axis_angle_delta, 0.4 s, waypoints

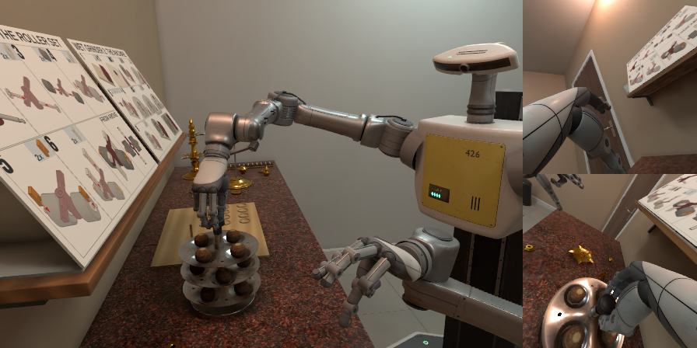R 733 -207 217, 0 -1 -100, 73 68 0, 37, tips 14 24 134, 26 77 135, 7 77 136, -10 43 71. L 722 213 237, 89 2 -46, -44 -23 -87, 104, tips 9 10 133, 25 -111 135, 7 -113 136, -11 -44 71. Base. Camera 1027 575 558, -46 -85 -27, -87 49 -5

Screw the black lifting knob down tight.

right position: 0.0 0.0 0.1; rotation: 0.14 0.02 -0.99 3.0; gripper: 2.6; thumb: 0.0 1.1 -0.2; index: -0.1 -0.6 -0.1; middle: 0.0 -0.7 -0.2; ring: 0.0 0.0 -0.1
left position: 0.0 0.0 0.0; thumb: 0.0 0.0 0.0; index: 0.1 -0.2 -0.1; middle: 0.0 0.1 0.0; ring: 0.0 0.0 0.0
base: 0.0 0.0 0.0
